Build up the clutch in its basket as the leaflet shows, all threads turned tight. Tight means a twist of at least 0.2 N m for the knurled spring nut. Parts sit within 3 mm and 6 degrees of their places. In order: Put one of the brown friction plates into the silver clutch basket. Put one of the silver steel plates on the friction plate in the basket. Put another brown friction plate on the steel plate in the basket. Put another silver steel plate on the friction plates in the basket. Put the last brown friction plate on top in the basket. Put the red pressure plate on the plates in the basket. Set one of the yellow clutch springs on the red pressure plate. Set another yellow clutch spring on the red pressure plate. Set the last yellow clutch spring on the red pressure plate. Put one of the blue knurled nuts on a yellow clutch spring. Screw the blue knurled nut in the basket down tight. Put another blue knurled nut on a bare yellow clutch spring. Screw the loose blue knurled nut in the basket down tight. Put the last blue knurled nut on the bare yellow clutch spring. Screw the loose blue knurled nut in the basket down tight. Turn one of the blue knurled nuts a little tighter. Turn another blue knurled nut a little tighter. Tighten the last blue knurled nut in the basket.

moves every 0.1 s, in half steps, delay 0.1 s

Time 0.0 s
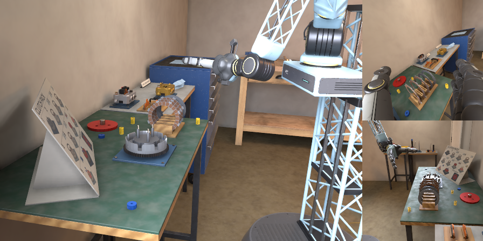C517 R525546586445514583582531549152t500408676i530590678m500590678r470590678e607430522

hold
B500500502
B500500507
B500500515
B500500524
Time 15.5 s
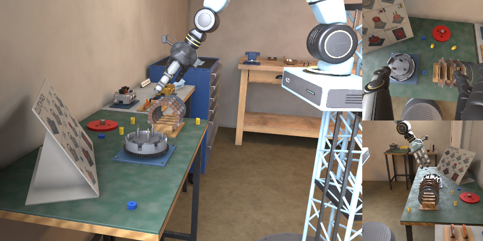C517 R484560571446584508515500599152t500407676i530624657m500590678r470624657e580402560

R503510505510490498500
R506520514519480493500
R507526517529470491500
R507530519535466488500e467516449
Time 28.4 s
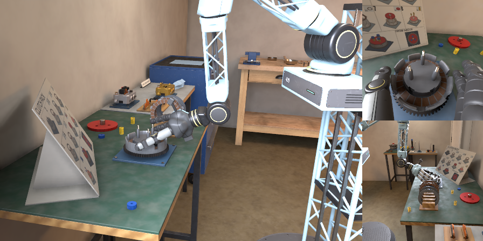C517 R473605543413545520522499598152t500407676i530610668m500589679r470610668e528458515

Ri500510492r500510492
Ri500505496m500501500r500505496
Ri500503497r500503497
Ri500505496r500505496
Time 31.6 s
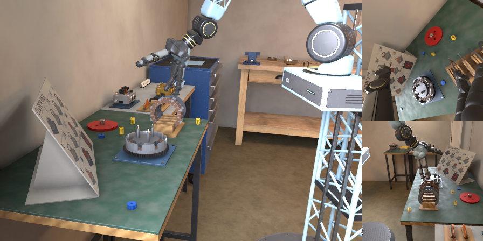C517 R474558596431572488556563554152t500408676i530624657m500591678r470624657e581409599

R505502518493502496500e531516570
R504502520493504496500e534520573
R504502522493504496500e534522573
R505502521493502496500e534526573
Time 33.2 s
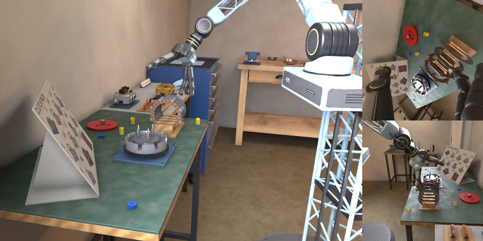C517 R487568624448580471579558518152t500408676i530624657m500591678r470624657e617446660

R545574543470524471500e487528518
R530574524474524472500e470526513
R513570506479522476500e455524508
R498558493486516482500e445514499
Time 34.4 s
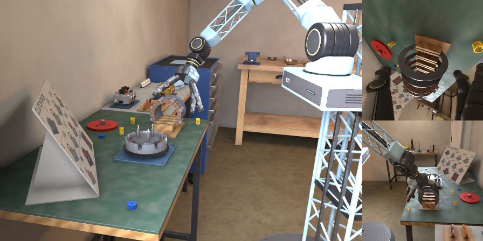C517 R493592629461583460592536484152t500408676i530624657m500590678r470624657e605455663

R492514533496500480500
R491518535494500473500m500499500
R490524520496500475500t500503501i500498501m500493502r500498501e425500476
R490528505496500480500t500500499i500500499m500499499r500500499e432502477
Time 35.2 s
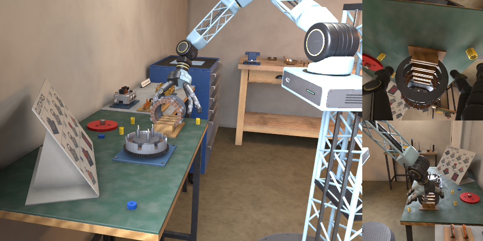C517 R491600634478587455597515483146t500413676i530625656m500583679r470625656e587458660

hold
hold
Rt500501500
Rt500505500m500496500
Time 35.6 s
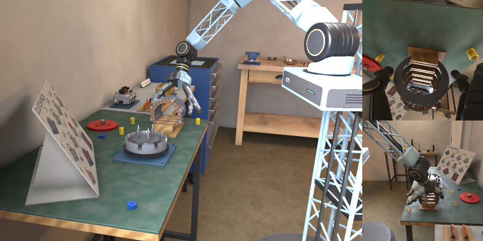C517 R491600634479587456597515483146t500414676i530625657m500584678r470625657e587458659

R500500497501502501500t500505500m500493500
Rt500504500m500490500
Rt500503500m500496500
Rm500497500
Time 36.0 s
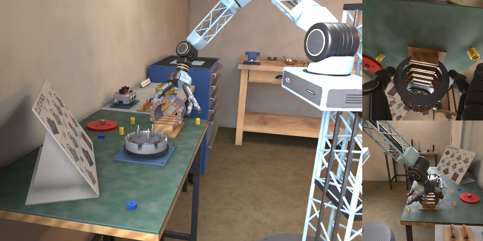C517 R491601634478587456597516482132t500419676i530625657m500575678r470625657e587457659

Rt500503500m500501500
Rt500502501m500494501
Rt500507502i500496503m500484502r500496503
Rt500513503i500492507m500475502r500492507
Rt500515503i500493506m500476502r500493506
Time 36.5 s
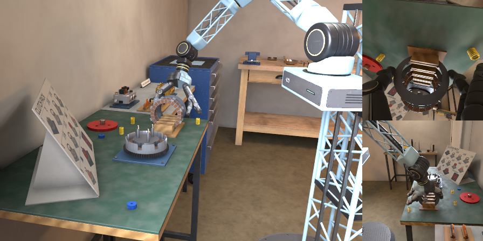C517 R491601634478587456597516482129t500420676i530622659m500572679r470622659e587457659

R501496499t500518503i500492506m500476501r500492506
R501492499t500518502i500492506r500492506
R500488500t500516502i500492506m500478501r500492506
R500486500t500514502i500492505m500479501r500492505
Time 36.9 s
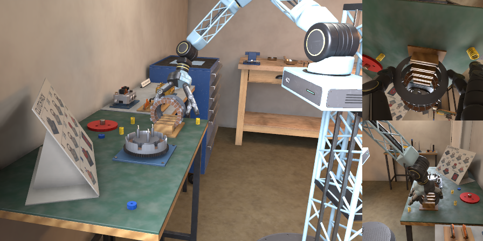C517 R491600634478587456597516482127t500422676i530613667m500572679r470613667e588456659

R500486500t500512502i500494504m500480501r500494504
Rt500511502m500482502
Rt500510502i500496502m500484502r500496502
Rt500509501i500497501m500486501r500497501
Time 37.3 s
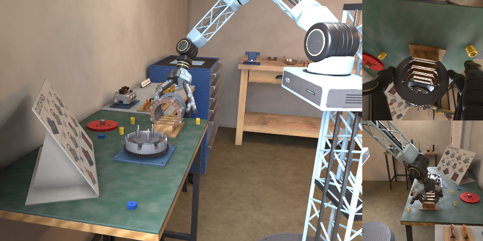C517 R491598634478587456597516482128t500421676i530605672m500572678r470605672e588455658

Rt500508501i500498501m500487501r500498501
Ri500496502m500486501r500496502
Rt500510502i500495502m500483502r500495502
Rt500515503i500497502m500476502r500497501
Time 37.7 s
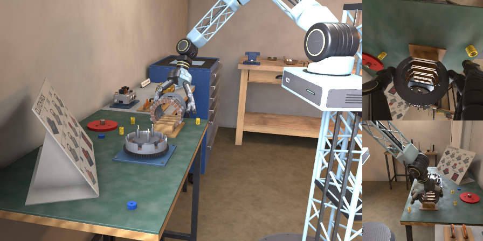C517 R491598634478587456597516482128t500421676i530600674m500572678r470600674e588455658

Rt500517503i500497501m500474502r500497501
Ri500497501r500496502
Ri500498501
Ri500498501
hold
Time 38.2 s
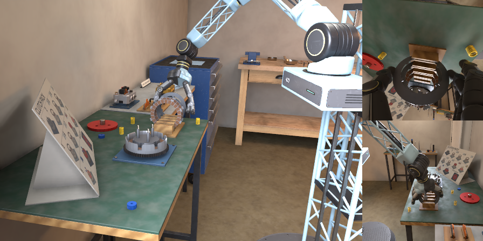C517 R491598634478587456597516482127t500422676i530596676m500572678r470595676e588455658

hold
hold
R501506501
R501510501
R500512500
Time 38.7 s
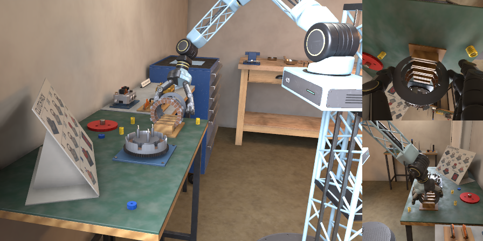C517 R491598633478587456597516483125t500422676i530595676m500571679r470595677e588455658

R500498503
R502494504
hold
R502496507500500500500
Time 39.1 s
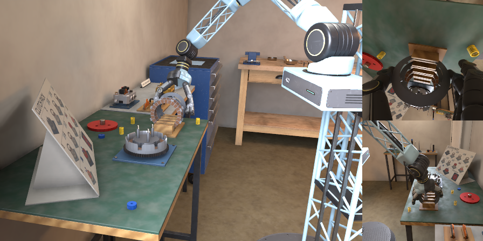C517 R491598633478587456597516483123t500423676i530595676m500569679r470595677e587455658

hold
hold
R500500500500500500500
hold
hold
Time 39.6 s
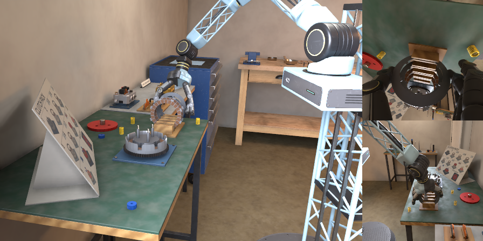C517 R490599633478587456597516483121t500424677i530595676m500569679r470595677e587456658

R502498504
R500500500
hold
hold
hold
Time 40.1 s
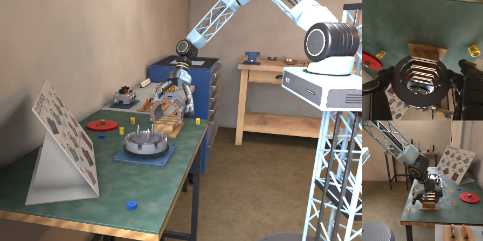C517 R490599632478587456597516483120t500425677i530595676m500568679r470595677e587455658

R500500500
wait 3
Rt500511502i500499500m500482501
Rt500505501m500493501
Rt500499500i500501500m500501500
Ri500501500
Rt500499500m500500501
hold
Rt500498501m500501501
Rt500494502i500507497m500507500r500507497
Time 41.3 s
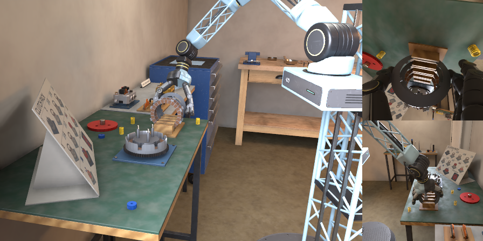C517 R490599632478587456597516483126t500422676i530596676m500571680r470595677e587455658

Rt500489501i500516491m500514499r500517491
Rt500490499i500517490r500518489
Rt500495499i500514491m500506499r500515490
Rt500499499i500513490m500501499r500513490
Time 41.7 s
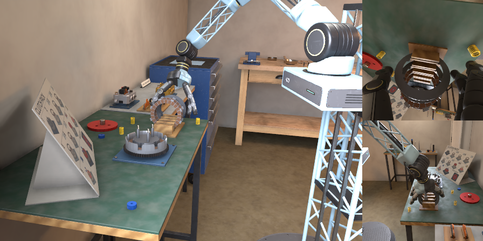C517 R490599632478587456597516483149t500412677i530613666m500584679r470613666e587455658

Rt500501499i500509492r500511491
Rt500502499i500505496
Ri500505496r500504496
Rr500502498
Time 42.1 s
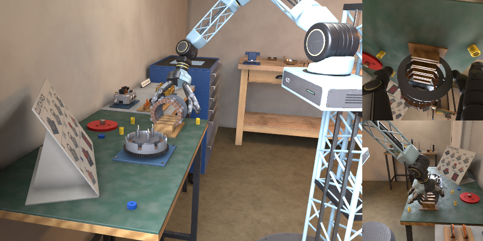C517 R490599632478587456597516483147t500413676i530620661m500584678r470623658e587455658

Ri500505496
hold
Rr500501500
Ri500502498
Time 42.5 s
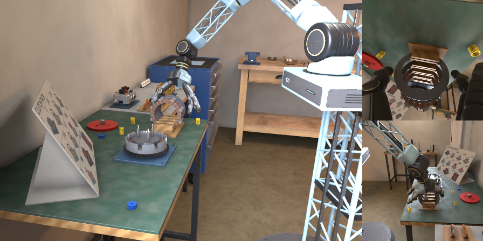C517 R490599632478587456597516483147t500414676i530623659m500584678r470625656e587455658

hold
hold
Ri500503497
hold
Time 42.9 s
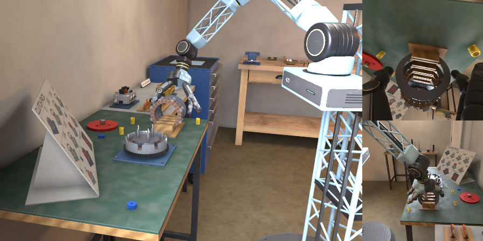C517 R490599632478587456597516483147t500414676i530623659m500584678r470625657e587455658

R500502503
R502506507501502499500
R503510508
R502510504500502500500
R499508501500502500500
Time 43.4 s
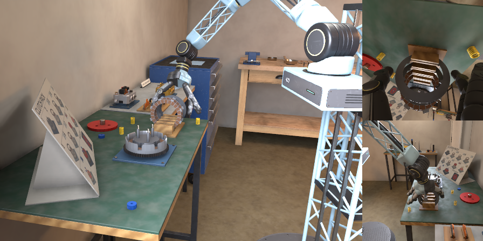C517 R491600633478587457597515482147t500414676i530622659m500584678r470625657e587456658

R499504501
hold
hold
hold
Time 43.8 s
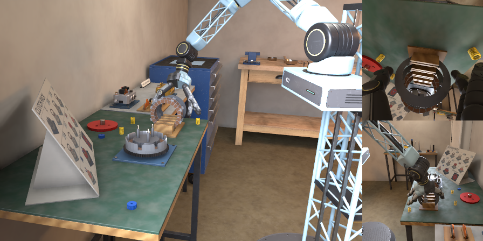C517 R490601634478587457597515482147t500414676i530622659m500584678r470625657e586457658

hold
R503498500t500504500i500502498m500496500
R506496500t500508500m500493500
R506496500501500499500t500510500m500495500
Rt500503500m500495500
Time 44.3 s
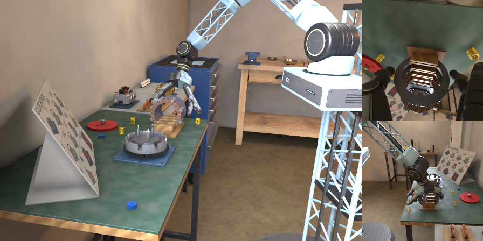C517 R491600634478588457597515481134t500421676i530622660m500578678r470625657e587456658

Rt500497500m500499500
Rt500501502i500502498m500491502r500498501
Rt500511503i500498502m500480503r500494505
Rt500517503i500494505m500474502r500493506
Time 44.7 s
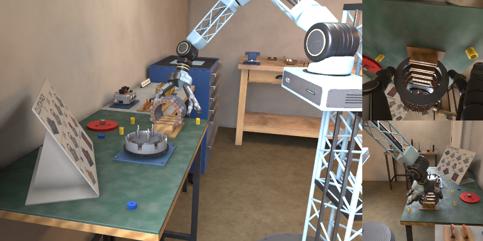C517 R491600634478588457597515482129t500420677i530620661m500572679r470622659e586455658

Ri500492506r500492506
Rt500517502i500492506m500477501r500492506
R500496500i500493505r500492506
R500492500i500493505r500492505
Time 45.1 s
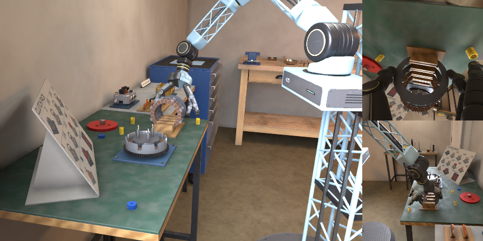C517 R491600634478588457597515482127t500422677i530611668m500572679r470613666e586455658

R500488500m500476501r500492505
R501488499t500515502i500497502r500492505
R501488499i500500499r500492505
R500490500t500514502i500501499m500478502r500493504
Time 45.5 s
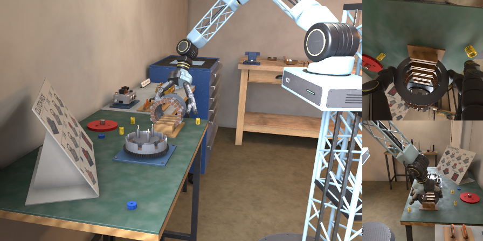C517 R491598634478588457597515482127t500422676i530606671m500572679r470603673e587454657

Rt500513502i500499501m500480502
Rt500512502i500494503
Rt500514502i500496502m500477501r500498501
Rt500516503i500499500m500476502
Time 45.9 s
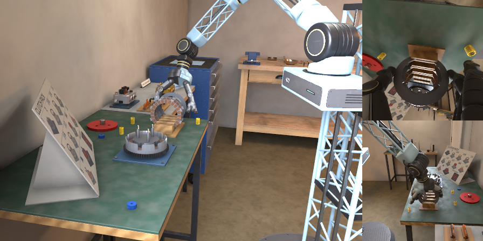C517 R491597634478588457597515482128t500421676i530602673m500572679r470599675e587453657

Ri500497501
R500498500i500496502
R500476500i500495502r500499500
R500442500i500495502e520464486
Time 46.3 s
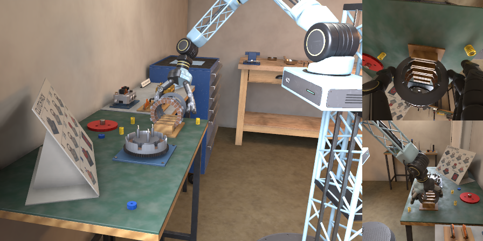C517 R491596634478588457597515482127t500421676i530599674m500572679r470597676e587452656

R500408497e531444474
R500388494i500497501r500498501e536432465
R498382485502490507500e543434464
R494386473505476518500e551442470
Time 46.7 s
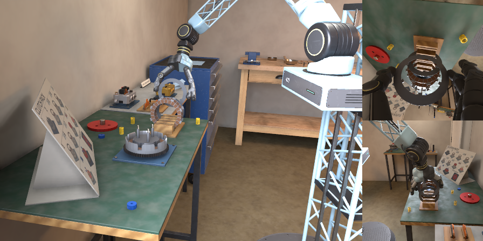C517 R491575632478588458597517484127t500421676i530595676m500572679r470595676e595439650

R493398459509466526500e555454477
R490408448510462533500e556464485
R486424434513462536500e553474491
R484438424514462539500
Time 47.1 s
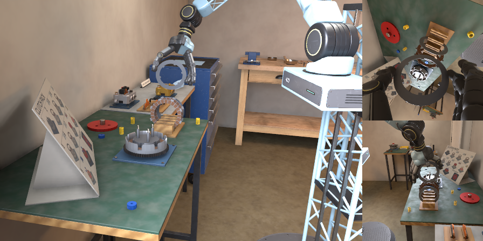C517 R489555622469586459592538511127t500421676i530594676m500572679r470595677e606430645

R484456416515462540500
R482468412517462542500
R482480409519464541500e520506510
R482492406519466541500
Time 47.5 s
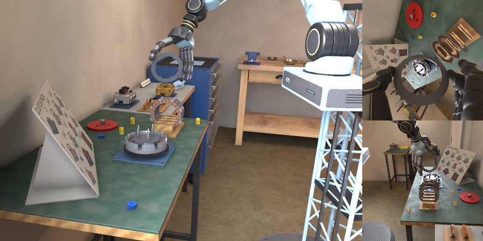C517 R485548604456581460571558540127t500421676i530594676m500572679r470595677e612429645

R483502405522468541500
R482510403524470543500
R480518402525470541500
R482528403528470541500
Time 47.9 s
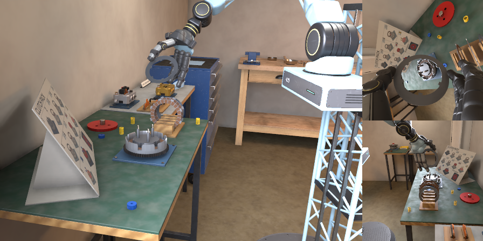C517 R481549585443572462540566564127t500421676i530594676m500572679r470595677e607429644

R484534410528474538500
R485536417528478535500e415484448
R487538424527480532500e412496454
R486542431529480531500e407512463
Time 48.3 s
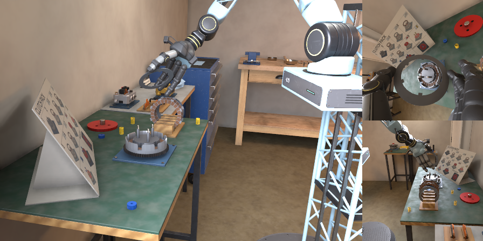C517 R477556567431563464511557581127t500421676i530594676m500572679r470595677e590426635

R486548431529480531500e402530474
R486556431533480532500e393554488
R488568433537480533500e385580499
R490574443539482532500e383584490
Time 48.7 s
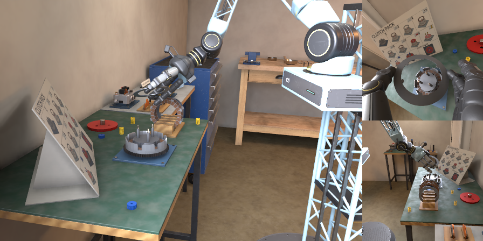C517 R474567553423555467486536592127t500421676i530594676m500572679r470595677e569437632

R492576452538482529500e386578471
R494572462537484525500
R496568475532486521500
R499562486524490516500
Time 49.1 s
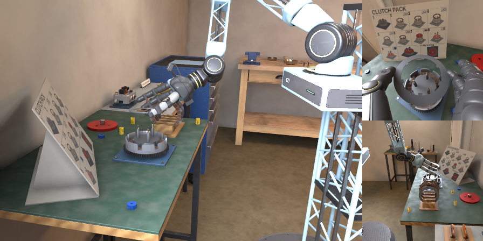C517 R473582545417548471471507595127t500421676i530594676m500572679r470595677e548452626

R501552496516494509500
R501532499507496504500
R500512500
hold
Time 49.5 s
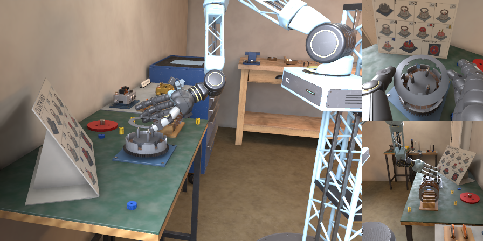C517 R473590545416546471467499594127t500421676i530594676m500572679r470595677e542459625

hold
hold
R500504500501500499500
R499508501500500497500
R497510503500500497500
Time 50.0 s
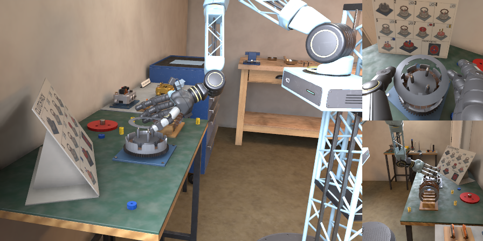C517 R473590545416547471467499594127t500421676i530594676m500572679r470595677e542459625

R497510503498498496500
R497510503500498494500
R497510503
R499510501
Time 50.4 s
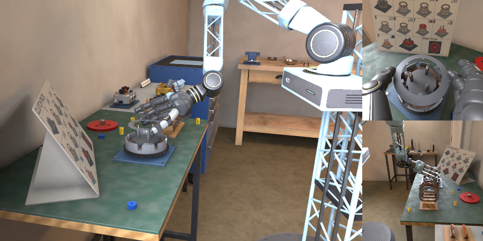C517 R472592545418549470466500594127t500421676i530594676m500572679r470595677e542460625

R500512500
R500512500
R500512500
R500510500
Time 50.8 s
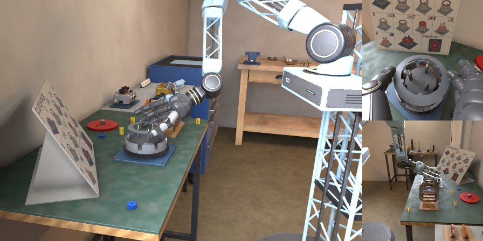C517 R472595545418549470466500594127t500421676i530594676m500572679r470595677e540462626

R501510501
R500512500
R500512500
R500512500
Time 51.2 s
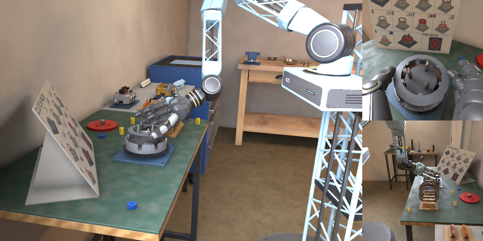C517 R472597546418549470466500594127t500421676i530594676m500572679r470595677e539465626

R503510500
R501510499
R500512500
R500512500
